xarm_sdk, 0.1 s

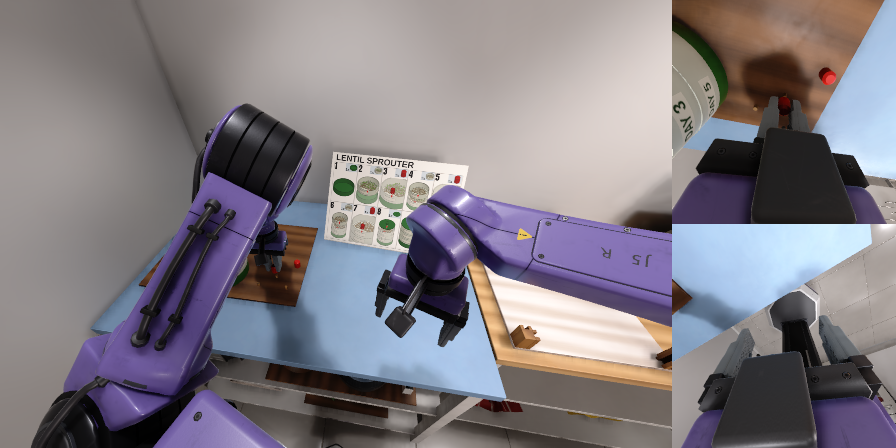R 358 23 238, 0 0 -100, 0 -100 0, 94. L 441 413 62, 1 0 -100, 40 -92 0, 18. Base. Camera 125 40 631, 66 35 -67, 47 -88 0
right.set_servo_cartesian([358.5, 23.0, 238.5, 180.0, 0.1, 0.0])
right.set_gripper_position(850)
left.set_servo_cartesian([440.8, 413.2, 62.1, -180.0, -0.5, 23.3])
left.set_gripper_position(163)
base.move(0.0, 0.0, 0.0)

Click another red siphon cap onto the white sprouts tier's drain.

right.set_servo_cartesian([358.0, 22.7, 238.7, 180.0, 0.0, 0.0])
left.set_servo_cartesian([437.8, 432.0, 120.9, -180.0, -0.3, 23.3])
left.set_gripper_position(0)
base.move(0.2, 0.0, 0.0)
